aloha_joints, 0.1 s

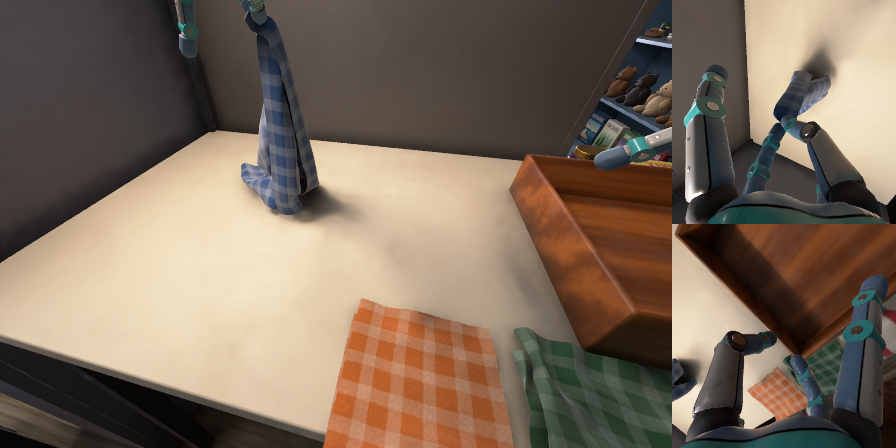R joints 102 68 -109 130 74 -58 -92, 401 -237 172, 27 0 -96, -96 2 -27, 26, tips 0 -20 123, 90 0 114, 0 20 123, -96 0 109. L joints 110 65 -101 120 -101 59 -48, 485 193 276, 47 -7 -88, -59 -77 -25, 0, tips 0 5 125, 75 0 122, 0 -7 125, -81 0 120. Torso joints 527. Base. Head 14 40. Camera 159 21 280, 74 19 -65, 25 -97 0
[1.913, 1.135, -1.760, 2.097, -1.755, 1.033, -0.839, 0.00, 0.000, 0.005, 0.125, 0.075, 0.000, 0.122, 0.000, -0.007, 0.125, -0.081, 0.000, 0.120, 1.780, 1.179, -1.905, 2.277, 1.297, -1.019, -1.605, 0.21, 0.000, -0.020, 0.123, 0.090, 0.000, 0.114, 0.000, 0.020, 0.123, -0.096, 0.000, 0.109, 0.527, 0.000, 0.000, 0.000, 0.248, 0.701]

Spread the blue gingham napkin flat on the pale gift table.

[1.950, 1.134, -1.733, 2.142, -1.775, 1.049, -0.820, 0.00, 0.000, -0.014, 0.114, 0.076, 0.000, 0.122, 0.000, 0.019, 0.109, -0.085, 0.000, 0.117, 1.779, 1.179, -1.905, 2.275, 1.298, -1.019, -1.607, 0.21, 0.000, -0.020, 0.123, 0.093, 0.000, 0.111, 0.000, 0.020, 0.123, -0.096, 0.000, 0.109, 0.527, 0.000, 0.000, 0.000, 0.248, 0.699]
